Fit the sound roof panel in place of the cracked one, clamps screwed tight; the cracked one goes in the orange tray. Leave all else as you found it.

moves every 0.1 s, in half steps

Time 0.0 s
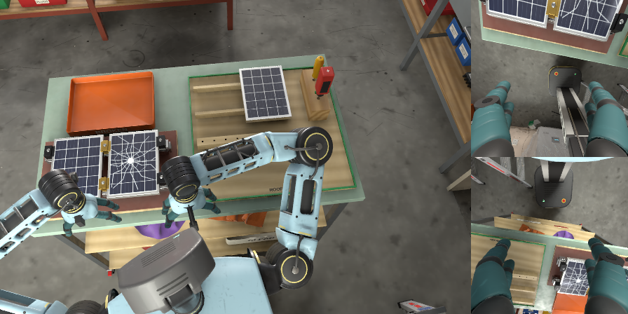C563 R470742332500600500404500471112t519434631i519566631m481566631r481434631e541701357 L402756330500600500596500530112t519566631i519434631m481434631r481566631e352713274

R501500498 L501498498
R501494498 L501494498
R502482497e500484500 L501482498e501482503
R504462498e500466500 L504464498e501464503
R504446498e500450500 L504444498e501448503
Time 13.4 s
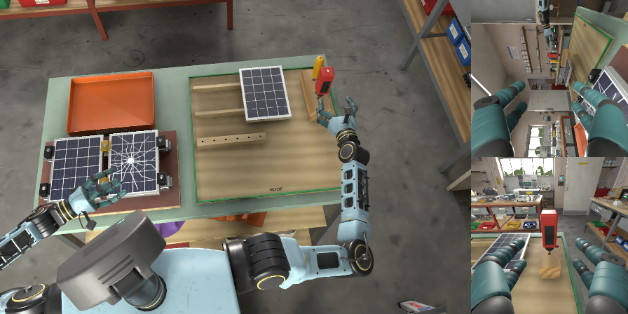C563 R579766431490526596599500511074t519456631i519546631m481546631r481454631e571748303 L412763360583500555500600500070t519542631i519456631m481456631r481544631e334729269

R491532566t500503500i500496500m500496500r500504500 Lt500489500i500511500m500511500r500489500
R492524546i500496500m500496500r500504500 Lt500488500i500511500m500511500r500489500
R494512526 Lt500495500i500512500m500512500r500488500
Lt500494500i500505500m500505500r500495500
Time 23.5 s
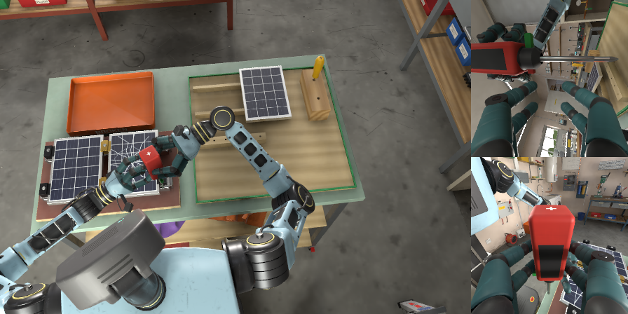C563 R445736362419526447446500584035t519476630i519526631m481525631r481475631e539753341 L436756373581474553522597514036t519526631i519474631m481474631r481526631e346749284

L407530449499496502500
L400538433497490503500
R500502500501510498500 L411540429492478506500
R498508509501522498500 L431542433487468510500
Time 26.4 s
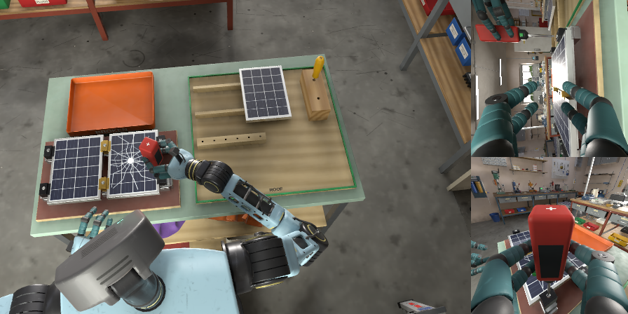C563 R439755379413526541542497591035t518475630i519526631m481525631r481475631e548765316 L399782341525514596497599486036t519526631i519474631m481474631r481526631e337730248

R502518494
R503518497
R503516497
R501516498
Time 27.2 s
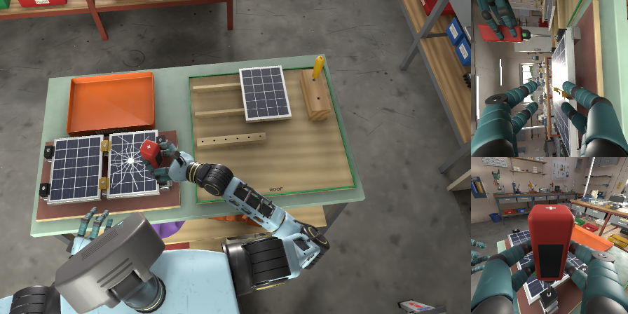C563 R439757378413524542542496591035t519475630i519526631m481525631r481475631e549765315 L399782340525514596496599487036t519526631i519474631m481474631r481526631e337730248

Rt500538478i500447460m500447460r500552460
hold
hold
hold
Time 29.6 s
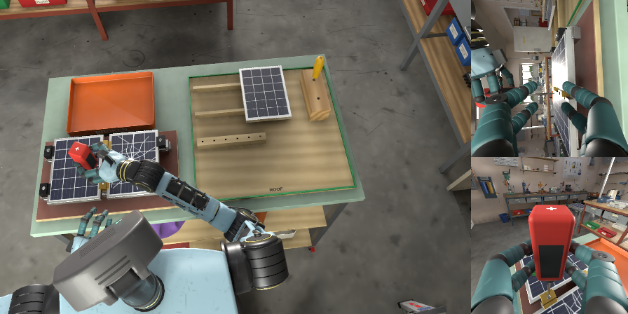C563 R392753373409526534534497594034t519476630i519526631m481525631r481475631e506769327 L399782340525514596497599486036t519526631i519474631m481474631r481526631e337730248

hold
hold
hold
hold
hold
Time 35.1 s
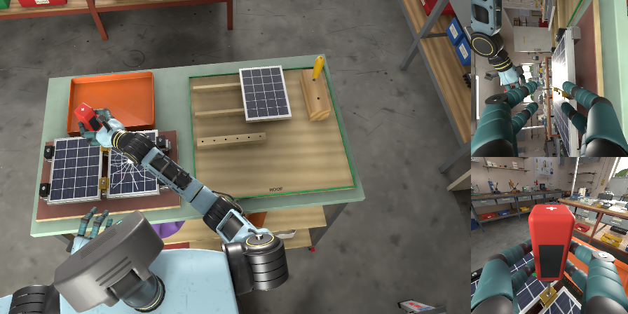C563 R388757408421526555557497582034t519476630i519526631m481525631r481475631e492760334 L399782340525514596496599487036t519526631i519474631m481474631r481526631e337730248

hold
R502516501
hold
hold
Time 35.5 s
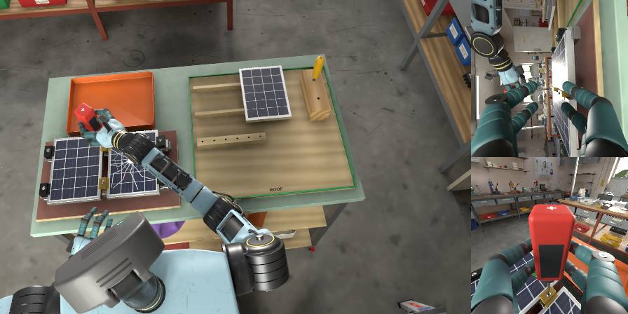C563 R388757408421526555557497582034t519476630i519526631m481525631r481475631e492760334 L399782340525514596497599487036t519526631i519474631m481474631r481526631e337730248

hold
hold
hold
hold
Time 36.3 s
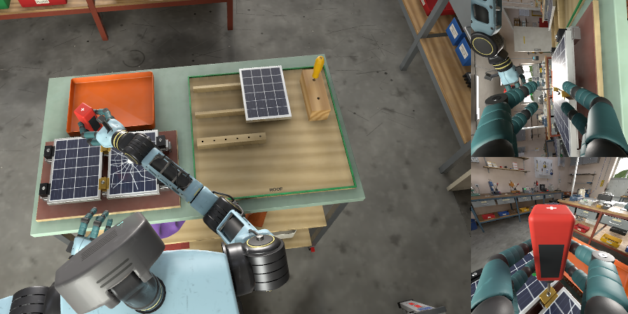C563 R388757408421525555557497582034t519476630i519526631m481525631r481475631e492760334 L399782340525514596496599487036t519526631i519474631m481474631r481526631e337730248

hold
R502496501
R506476502
R529460506498502499500
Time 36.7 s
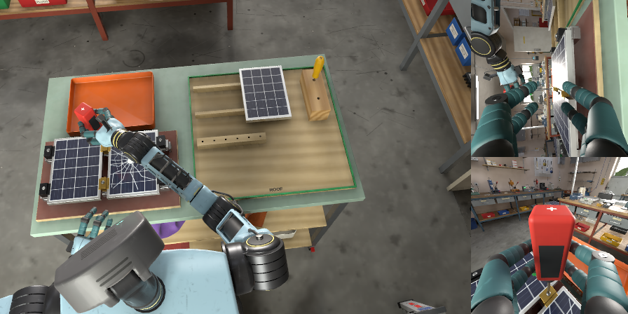C563 R388756408421527555557497582034t519476630i519526631m481525631r481475631e492760334 L399782341525514596497599486036t519526631i519474631m481474631r481526631e337731248

R560448507500504500500
R601460505502506501500e570520504
R628476507502506501500
R643492512502508501500
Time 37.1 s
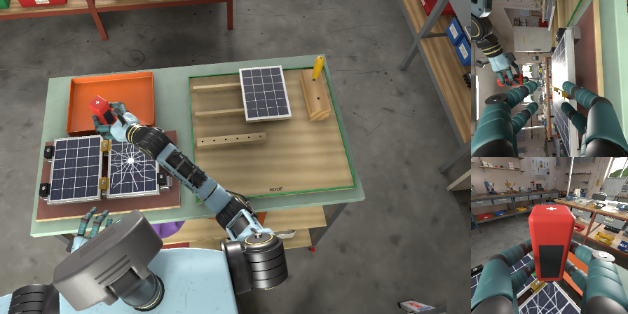C563 R404750410423526558559497580034t519476630i519526631m481525631r481475631e501762335 L399782340525514596496599486036t519526631i519474631m481474631r481526631e337730248

R644498516500508500500
R642500516500508500500
R634500512500508500500
R613502510502506501500
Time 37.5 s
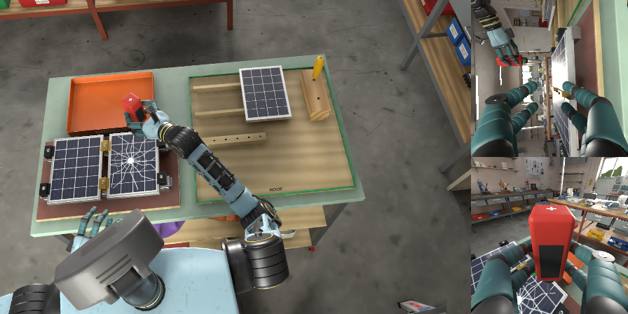C563 R426750412426526561563497578034t519476630i519526631m481525631r481475631e518766332 L399782341525514596497599486036t519526631i519474631m481474631r481526631e337730248

R587508506e570502486
R554518504e546500489
R528524501500502500500e526502491
R511520499
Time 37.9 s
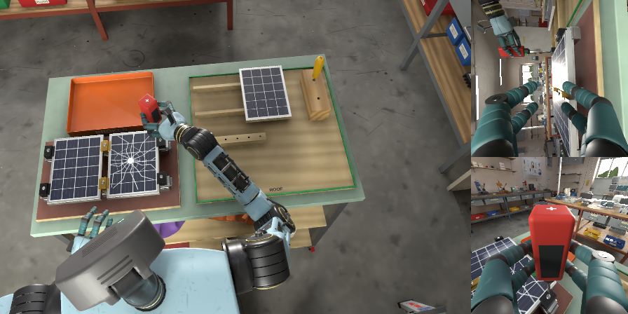C563 R435753413426526562564497577034t519476630i519526631m481525631r481475631e527766330 L399782341525514596496599486036t519526631i519474631m481474631r481526631e337730248

R504510498
hold
hold
hold
R503506497
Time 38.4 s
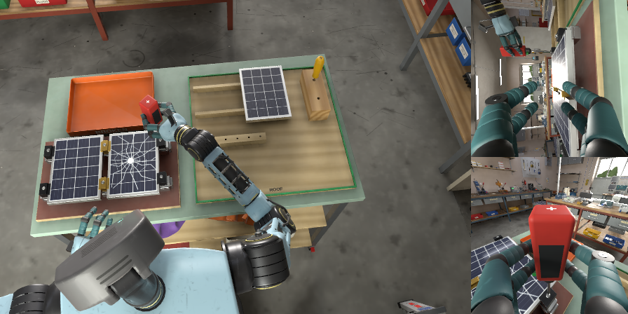C563 R435754413426526563564497577034t519476630i519526631m481525631r481475631e527767329 L399782341525514596496599486036t519526631i519474631m481474631r481526631e337730248

R501514496
R501520496
R501520496
R503520497
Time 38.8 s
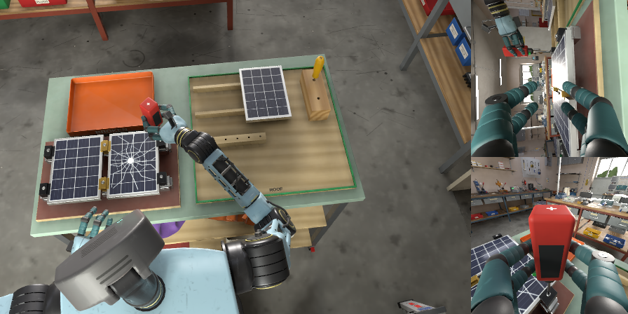C563 R435757413426525563564497577034t519476630i519526631m481525631r481475631e527767328 L399782341525514596497599486036t519526631i519474631m481474631r481526631e337730248

R503520497
R503520500
R502520501
hold
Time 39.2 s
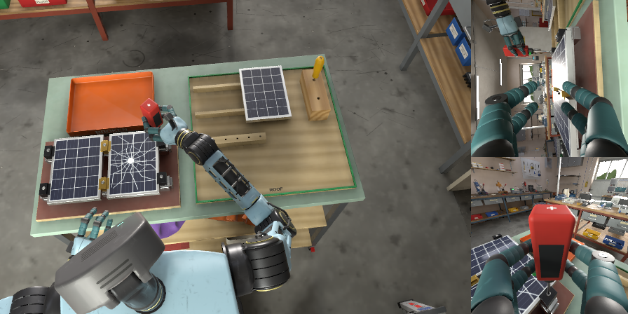C563 R435757413426524563564496577034t519476630i519526631m481525631r481475631e528768328 L399782340525514596496599487036t519526631i519474631m481474631r481526631e337730248

hold
hold
hold
hold
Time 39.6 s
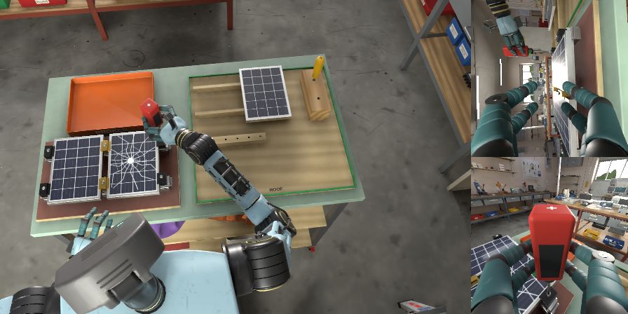C563 R435757413426524563564496577034t519476630i519526631m481525631r481475631e528768328 L399782340525514596496599487036t519526631i519474631m481474631r481526631e337731248

hold
hold
hold
hold
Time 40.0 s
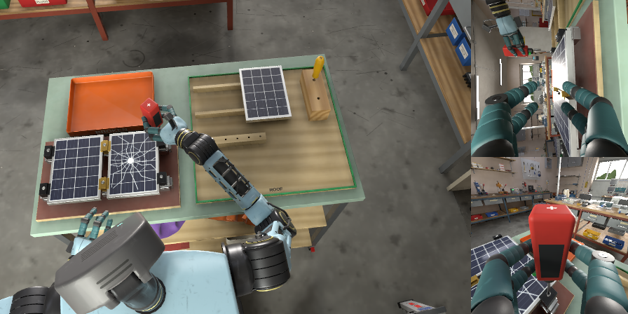C563 R435757413426524563564496577034t519476630i519526631m481525631r481475631e528768328 L399782340525514596496599487036t519526631i519474631m481474631r481526631e337730248

hold
hold
hold
R500504503
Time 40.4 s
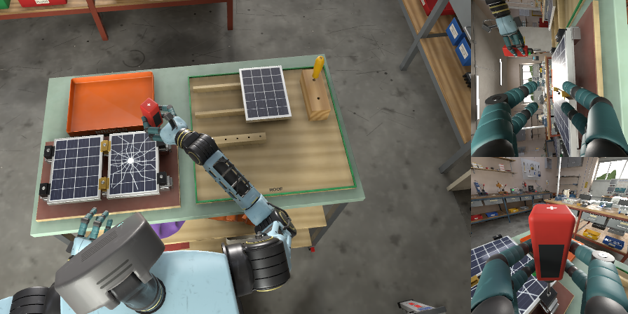C563 R435757413426524563564496577034t519476630i519526631m481525631r481475631e528768328 L399782340525514596496599487036t519526631i519474631m481474631r481526631e337730248

R503484503
R519466503
R543452502498502499500
R579454497500504500500
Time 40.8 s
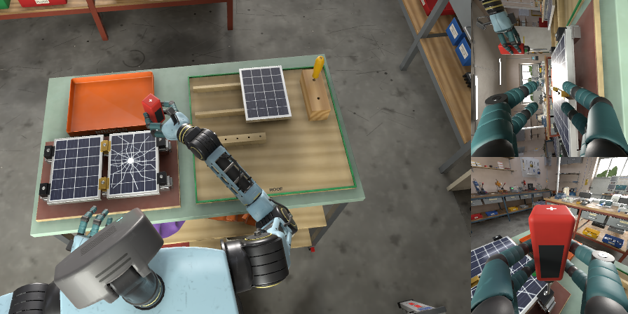C563 R439752414427526563565497576034t519476630i519526631m481525631r481475631e529767329 L399782341525514596497599486036t519526631i519474631m481474631r481526631e337730248

R609470493
R627484493500504500500e603474472
R632492497500504500500e608466466 L503502500
R632496500500506500500e608458460 L509512511500498500500
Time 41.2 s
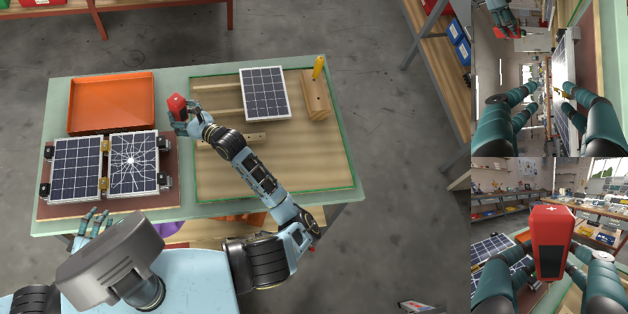C563 R456749413428526564566497575034t519476630i519526631m481525631r481475631e544763325 L399782340525514596496599486036t519526631i519474631m481474631r481526631e337730248

R632496500500506500500e604452455 L516528521500494500500
R632496497500506500500e601444452 L525548535497490500500
R632494497500506500500 L532564546496488502500
R626494497 L535564551494490500500
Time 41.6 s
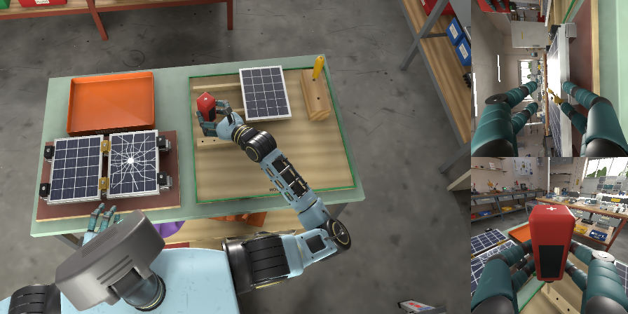C563 R480749413430526567569497573034t519476630i519526631m481525631r481475631e561755317 L403790347519515597497599485036t519526631i519474631m481474631r481526631e343743247

R618494498500506500500 L532556551494492500500
R595494500 L523540546
R569494499 L513528537
R538496498501502498500 L505514522
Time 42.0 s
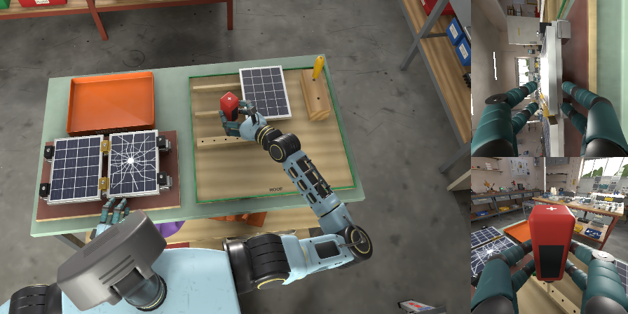C563 R496749413432526568570498571034t519476630i519526631m481525631r481475631e570746310 L407797355517517597497599483036t519526631i519474631m481474631r481526631e351755249

hold
R505498497
hold
L500500497
hold
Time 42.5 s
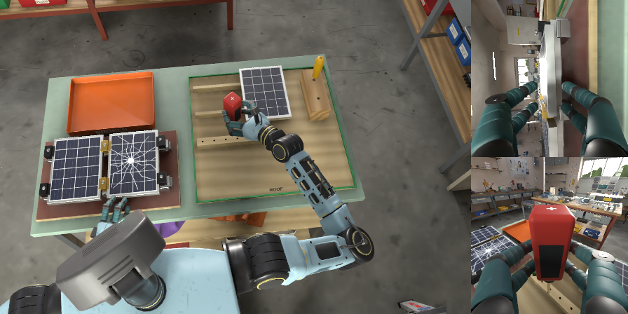C563 R497748413432527569570497571034t519476630i519526631m481525631r481475631e571745309 L407797356517517597497599483036t519526631i519474631m481474631r481526631e352756250

hold
hold
R495498496 L497500497
hold
hold
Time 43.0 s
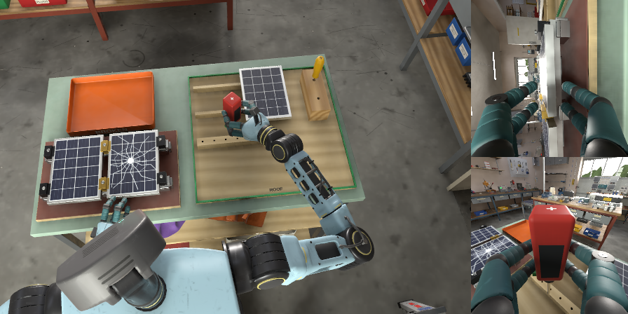C563 R497749413432527569571497571034t519476630i519526631m481525631r481475631e571745309 L407797356517517597497599483036t519526631i519474631m481474631r481526631e352756250

hold
hold
L501502511
L504504527
L504506538500498500500
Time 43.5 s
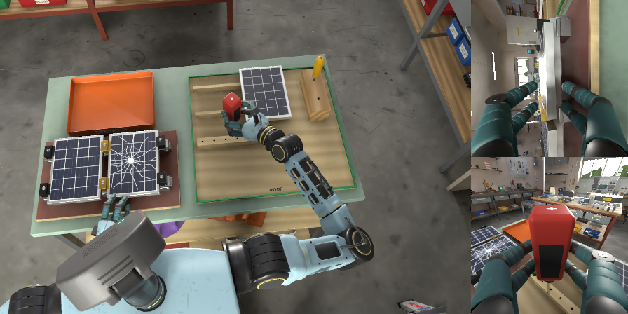C563 R497749412432527569571497571034t519476630i519526631m481525631r481475631e571745309 L407798358517517597497599483036t519526631i519474631m481474631r481526631e353757251

L506506542
L506508539
L507506535t500495500i500505500m500505500r500495500
L505504525
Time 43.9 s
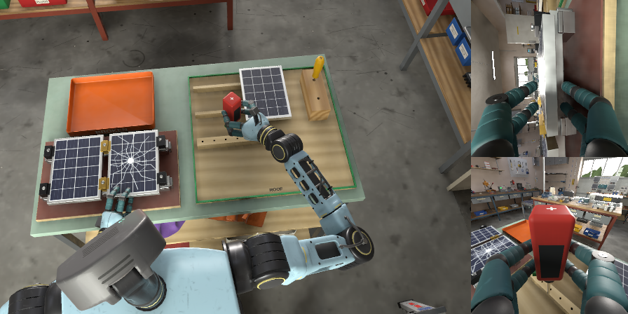C563 R497749413432527569571497571034t519476630i519526631m481525631r481475631e571745309 L408799365516517597497599483032t519524631i519476631m481476631r481524631e356761255

Lt500495500i500505500m500505500r500495500
L500500506t500495500i500505500m500505500r500495500
Lt500495500i500505500m500505500r500495500
Lt500495500i500505500m500505500r500495500
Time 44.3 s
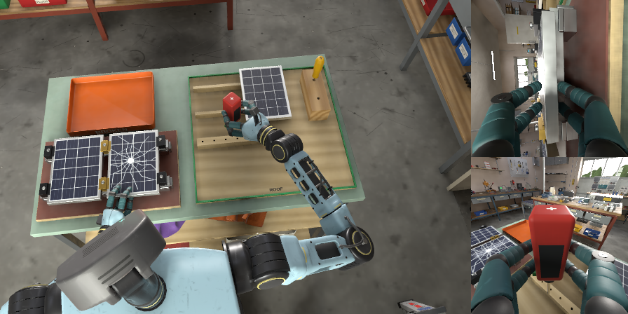C563 R497749413432527569571497571034t519476630i519526631m481525631r481475631e571745309 L409799367516517597497599483021t519518631i519481631m481481631r481519631e357762256

Lt500495500i500505500m500505500r500495500
Lt500495500i500505500m500505500r500495500
Lt500499500i500501500m500501500r500495500
Lt500493497i500511496m500511496r500490496
Lt500478488i500533481m500533481r500468481
Lt500466477i500547460m500547460r500454461
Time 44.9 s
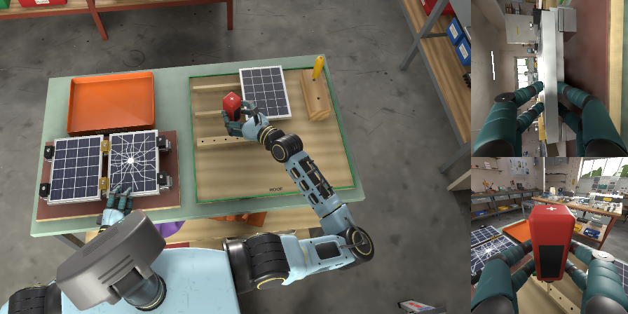C563 R497749413432527569571497571034t519476630i519526631m481525631r481475631e571745309 L409799367516517597497598483012t519513631i519486631m481485631r481513631e357762256

Lt500464473i500549453m500549453r500452453
L500498487m500548454
L501498472i500548455
L502498457503500500500r500453454
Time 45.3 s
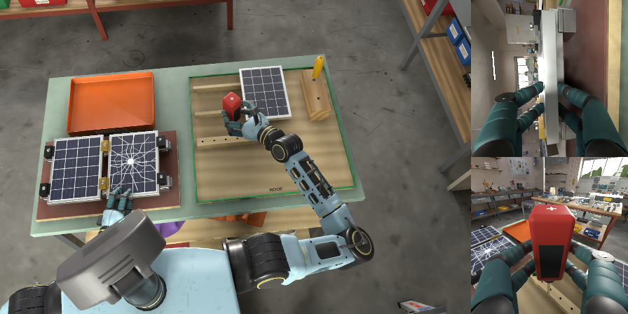C563 R497749413432527569571497571034t519476630i519526631m481525631r481475631e571745309 L409799366516517597497599483010t519513630i519487630m481487630r481513630e357762255

L504498449
L505502439508500499500
L506502429515500497500
L508502420522500495500e491484477
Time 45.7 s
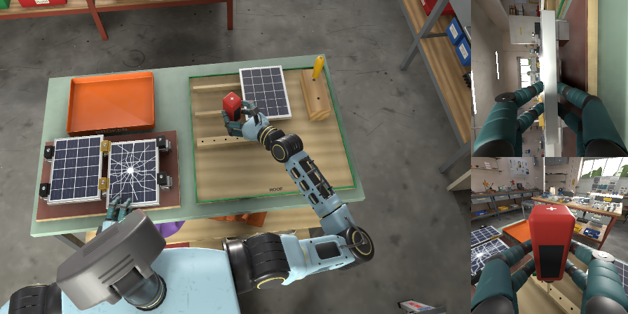C563 R497749413432527569570497571034t519476630i519526631m481525631r481475631e571745309 L410799357516513598497599487010t519512630i519486630m481487630r481512630e356759250

L510502414525500495500e493488481
L511502410528500495500
L510502408531500495500t500466476i500549453m500549453r500454456
L510502408532500493500
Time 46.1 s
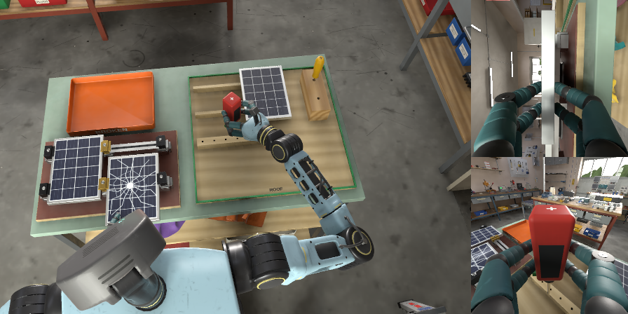C563 R497749413432527569570497571034t519476630i519526631m481525631r481475631e571745309 L411800344516500599500600500009t519511629i519485631m481485631r481511629e355758247

L513502408532502493500t500468478m500550451r500455458
L511502410534500495500
L511502410534500495500i500551450m500551450r500456460
L512502413529500496500t500470480i500551449m500551450r500457461
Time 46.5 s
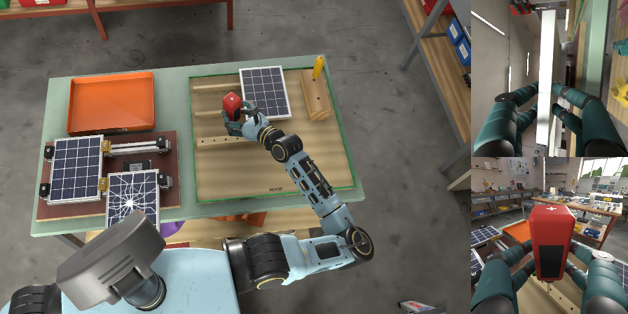C563 R497749413432527569570497571034t519476630i519526631m481525631r481475631e571745309 L413800329516483597503598517009t519509627i519484632m481484632r481509628e357759243

L512500415521500497500
L509494421514500499500t500472482r500459463
L508488426
L507468440t500473483m500552448r500459465
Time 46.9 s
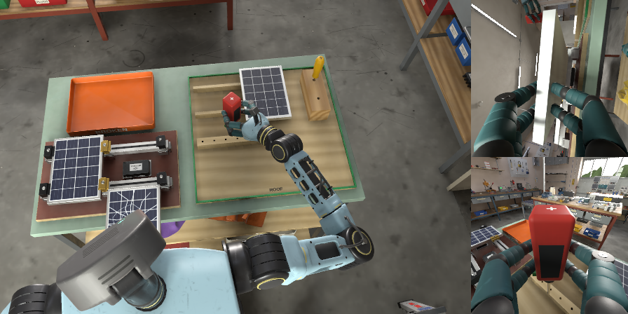C563 R497749413432527569570497571034t519476630i519526631m481525631r481475631e571745309 L414800315516473595505596527008t519508626i519483632m481483632r481508626e359758240

L504444461501498498500t500474485i500552448r500460467e472468487
L501422480500498500500
L501410493497500500500i500552447m500553447r500461469
L500412497
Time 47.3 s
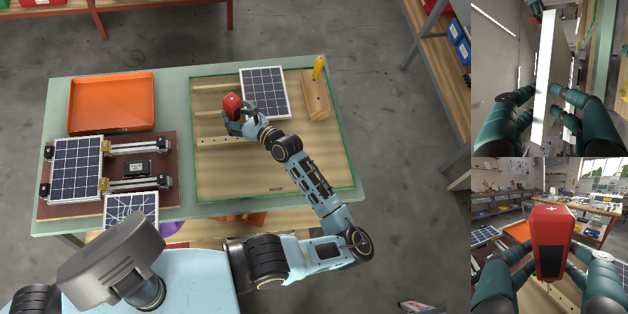C563 R497749413432527569570497571034t519476630i519526631m481525631r481475631e571746309 L415789309516475596504597524008t519507625i519483633m481482633r481507626e354751237

L498424499500500500500
L500444497t500475487i500552446m500552446
hold
L500484497i500552445m500552445r500462470
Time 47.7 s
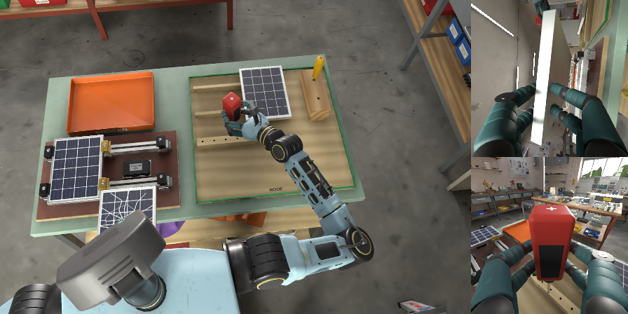C563 R496749413432527569571497571034t519476630i519526631m481525631r481475631e571746309 L415779309516478596504597522008t519507626i519483633m481482633r481507626e349745237

hold
hold
L500498497r500462472
hold
B500500495
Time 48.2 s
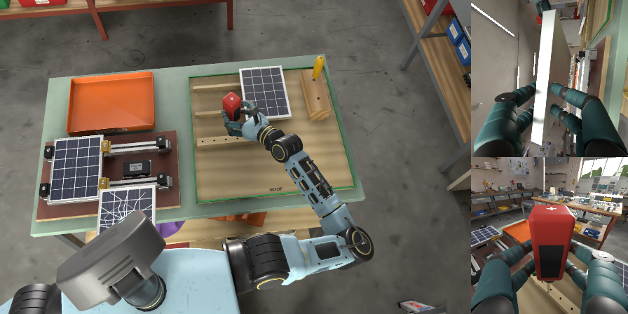C563 R496749413432527569571497571034t519476630i519526631m481525631r481475631e571746309 L415779309516477596504597522008t519507626i519483633m481483633r481507626e349745237

Lt500476488i500552444m500552444 B501500487
B502500477
B503501469
Li500552443m500552443r500462473 B504501460
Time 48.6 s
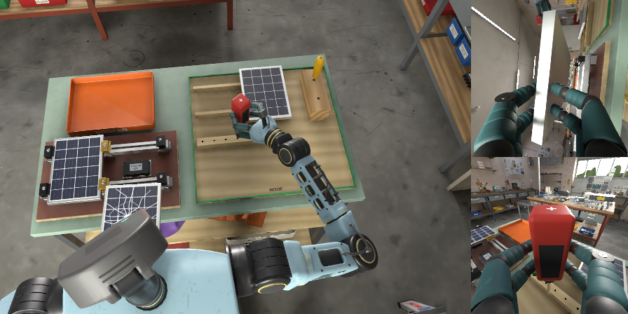C563 R505749411436527572575497567034t519476630i519526631m481525631r481475631e573746303 L418779312521477595505597522008t519507627i519483633m481483633r481507626e347745244

B505501451
B505500443
B505501437
B506501431
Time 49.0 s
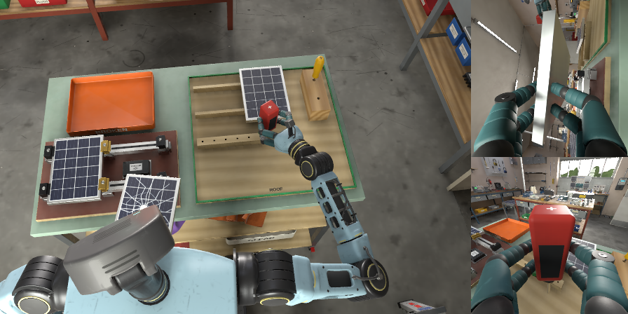C563 R527749404449527581584497554034t519476630i519526631m481525631r481475631e578746287 L425779321536477590509597521008t519508627i519483633m481483633r481508627e345745264

Lt500476488i500552442m500552442r500462474 B507501425
B508500421
B508501418
B508501416
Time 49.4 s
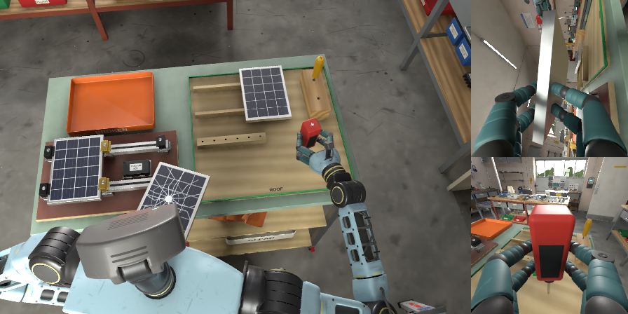C563 R556749389468527591594497534034t519476630i519526631m481525631r481475631e579746263 L438779330555477580513597519009t519508627i519483633m481483633r481508627e348745293

B507501414
B507501414
Lt500476489i500551441m500551441r500462475 B507501416
B508501418
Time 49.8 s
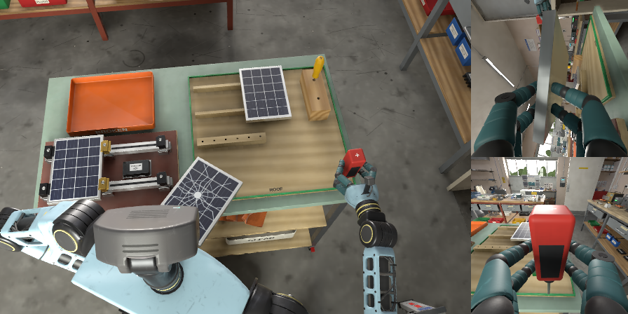C563 R583749364491527596599497510034t519476630i519526631m481525631r481475631e575746237 L454779337573477564517597515009t519508627i519483633m481483633r481508627e357745323

B508500421
Lt500476487i500551438m500551438r500462474 B507501425
B506501431
Lt500474486r500460472 B506501437
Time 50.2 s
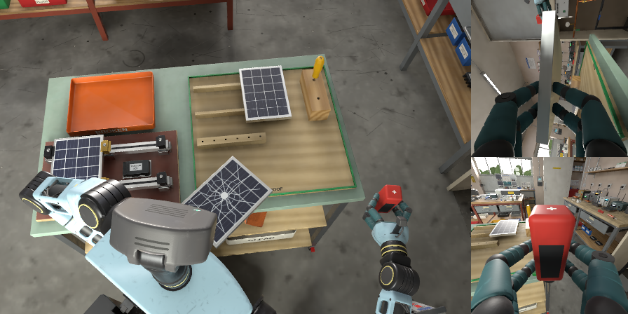C563 R600749342510527596599497490034t519476630i519526631m481525631r481475631e566746216 L469779339584477548520597511009t519509629i519484632m481484632r481510629e372745347

B505500443
B504500451
B503501459
B503501468
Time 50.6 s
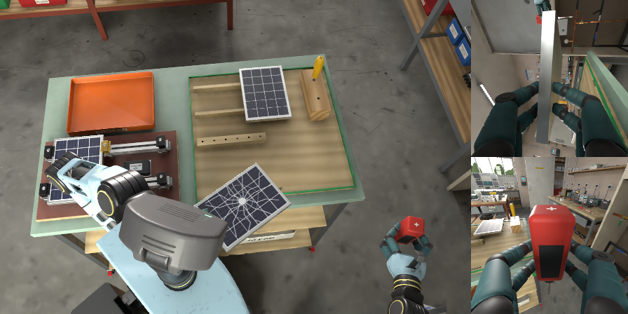C563 R611749319526527593596497473034t519476630i519526631m481525631r481475631e557746203 L481779339592477533521597508009t519509629i519484632m481484632r481510629e385745361

B502500477
B502500487
hold
hold
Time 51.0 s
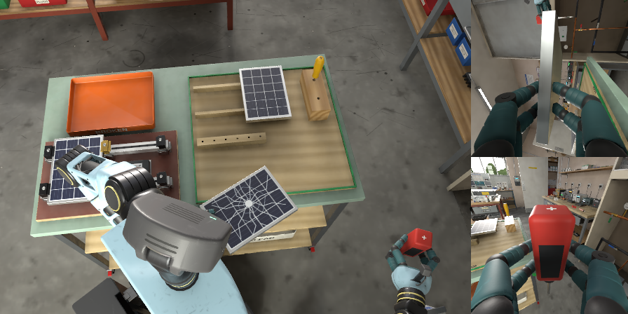C563 R613749312531527591595497469034t519476630i519526631m481525631r481475631e554746199 L484779339593477529522597507009t519509629i519484632m481484632r481510629e389745365

hold
hold
hold
hold
